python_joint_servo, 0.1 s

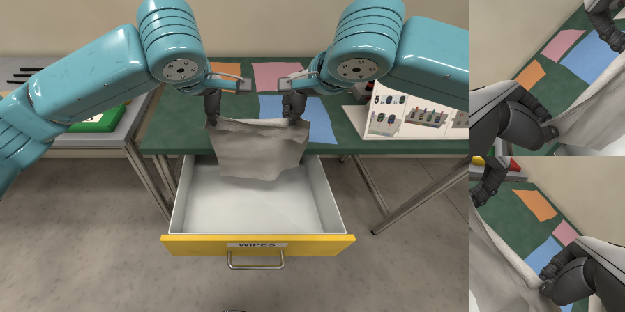R joints 100 39 -77 116 61 -89 69, 520 -123 1028, 0 1 -100, 100 9 0, 0, tips 10 44 122, 20 52 125, 4 57 126. L joints 90 22 -66 109 50 -102 70, 520 46 1028, 1 -1 -100, -100 8 -1, 0, tips 16 -42 123, 18 -56 125, 4 -54 124. Torso joints 259. Base. Head 0 49. Camera 166 0 1311, 66 0 -75, 0 -100 0
right.servo_j([1.738, 0.680, -1.341, 2.029, 1.061, -1.551, 1.207])
right.gripper.move(0.000)
right.move_thumb(0.010, 0.044, 0.122)
right.move_index(0.020, 0.052, 0.125)
right.move_middle(0.004, 0.057, 0.126)
left.servo_j([1.571, 0.377, -1.157, 1.911, 0.878, -1.774, 1.214])
left.gripper.move(0.000)
left.move_thumb(0.016, -0.042, 0.123)
left.move_index(0.018, -0.056, 0.125)
left.move_middle(0.004, -0.054, 0.124)
torso.move(0.259)
base.move(0.000, 0.000, 0.000)
head.move(0.001, 0.851)

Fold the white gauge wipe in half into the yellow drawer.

right.servo_j([1.746, 0.677, -1.337, 2.022, 1.071, -1.556, 1.203])
right.move_thumb(0.018, 0.066, 0.112)
right.move_index(0.020, 0.035, 0.117)
right.move_middle(0.004, 0.047, 0.121)
left.servo_j([1.579, 0.379, -1.152, 1.906, 0.889, -1.780, 1.209])
left.gripper.move(0.001)
left.move_thumb(0.019, -0.065, 0.112)
left.move_index(0.020, -0.038, 0.117)
left.move_middle(0.005, -0.049, 0.121)
